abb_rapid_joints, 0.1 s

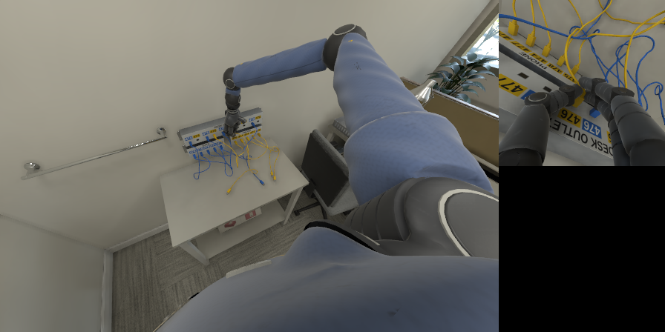R joints 96 40 -116 87 -60 -2 17, 899 -317 240, 19 0 -98, -50 86 -9, 0, tips 0 -9 175, 15 3 176, -15 14 180. Torso joints 893. Base. Head -27 51. Camera 123 -42 922, 56 -28 -78, -45 -89 0
MoveAbsJ [96.3,39.8,-116.4,86.9,-60.2,-2.3,16.7], vmax, fine, tool0;
g_MoveTo 0.0;
Set_thumb [0.0,-9.2,174.5];
Set_index [15.2,2.9,175.7];
Set_middle [-15.2,13.7,179.5];
Set_torso [892.6];
Set_base [0.0,0.0,0.0];
Set_head [-26.9,51.0];

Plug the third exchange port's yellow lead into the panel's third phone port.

MoveAbsJ [96.1,39.0,-116.3,85.4,-59.8,-2.2,16.1], vmax, fine, tool0;
Set_thumb [0.0,21.2,155.2];
Set_index [15.2,-21.3,161.6];
Set_middle [-15.2,-22.1,161.3];
Set_base [0.1,0.0,0.0];
